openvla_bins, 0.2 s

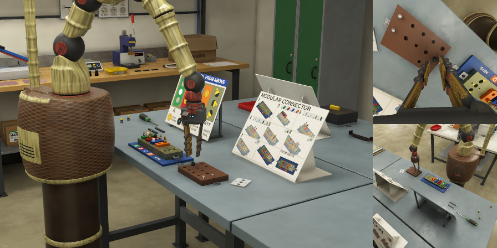R 28 108 2078, -1 96 27, -94 -10 33, 24. Base. Camera 725, 0 -97 -26

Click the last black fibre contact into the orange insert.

128 128 128 127 128 129 47 128 128 128
